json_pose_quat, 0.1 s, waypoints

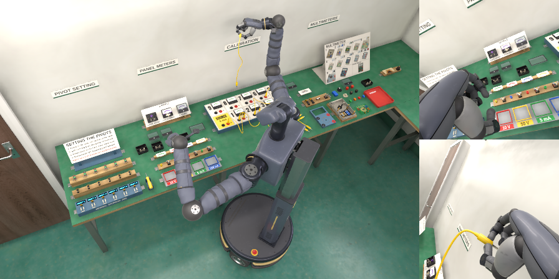R 498 -373 677, 49 44 -75, 72 29 63, 0, tips 19 35 106, 19 55 107, 6 45 63, -10 43 56, -22 41 51. L 469 243 371, -8 -19 -98, -93 38 0, 11, tips 17 -28 106, 17 -65 107, 6 -43 74, -10 -40 66, -21 -39 60. Base. Camera -205 1060 1851, 31 -51 -80, -84 -54 2
{"right": {"position": [0.498, -0.373, 0.677], "rotation": [0.099, 0.492, 0.796, 0.337], "gripper": 0.000, "thumb": [0.019, 0.035, 0.106], "index": [0.019, 0.055, 0.107], "middle": [0.006, 0.045, 0.063], "ring": [-0.010, 0.043, 0.056], "little": [-0.022, 0.041, 0.051]}, "left": {"position": [0.469, 0.243, 0.371], "rotation": [0.086, 0.555, -0.825, 0.058], "gripper": 0.011, "thumb": [0.017, -0.028, 0.106], "index": [0.017, -0.065, 0.107], "middle": [0.006, -0.043, 0.074], "ring": [-0.010, -0.040, 0.066], "little": [-0.021, -0.039, 0.060]}, "base": [0.000, 0.000, 0.000]}

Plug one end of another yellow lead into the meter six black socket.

{"right": {"position": [0.498, -0.372, 0.678], "rotation": [0.100, 0.499, 0.793, 0.335], "thumb": [0.020, 0.055, 0.095], "index": [0.024, 0.035, 0.091], "middle": [0.006, 0.044, 0.063], "ring": [-0.010, 0.043, 0.055], "little": [-0.021, 0.040, 0.052]}, "left": {"position": [0.469, 0.244, 0.371], "rotation": [0.086, 0.555, -0.825, 0.059]}, "base": [0.000, 0.000, -0.026]}
